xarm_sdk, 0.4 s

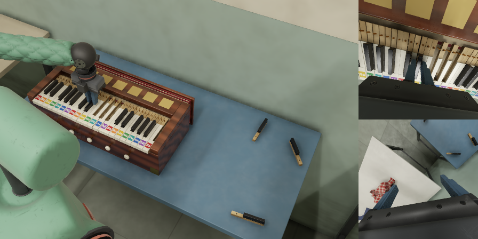R 809 -461 437, 0 0 -100, 35 94 0, 110. L 470 429 156, -1 0 -100, 32 -95 0, 14. Camera -18 -520 1243, 46 46 -76, 72 -69 1
right.set_servo_cartesian([809.4, -461.4, 437.4, 179.9, -0.3, 159.6])
right.set_gripper_position(850)
left.set_servo_cartesian([469.8, 429.3, 156.0, -179.9, 0.3, 18.4])
left.set_gripper_position(109)

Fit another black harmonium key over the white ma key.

right.set_servo_cartesian([809.3, -461.4, 437.4, 180.0, -0.2, 159.6])
left.set_servo_cartesian([470.0, 428.7, 167.6, -180.0, 0.2, 18.4])
